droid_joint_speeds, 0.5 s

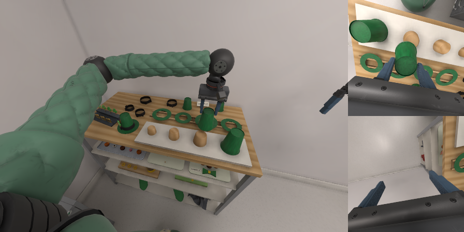R joints 97 78 -80 112 -82 104 -145, 639 -522 242, 0 0 -100, 0 100 0, 110. L joints 95 29 -83 120 98 -96 92, 591 -32 194, 1 0 -100, 1 100 0, 54. Torso joints 589. Base. Head 14 39. Camera 144 17 518, 74 19 -64, 25 -97 -1

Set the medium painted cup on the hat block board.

[0.00, 0.00, 0.00, 0.00, 0.00, 0.00, 0.00, 0.00, -0.01, 0.04, 0.00, 0.08, 0.00, 0.00, 0.04, 0.52, 0.000, 0.000, 0.000, 0.000, 0.00, 0.00]
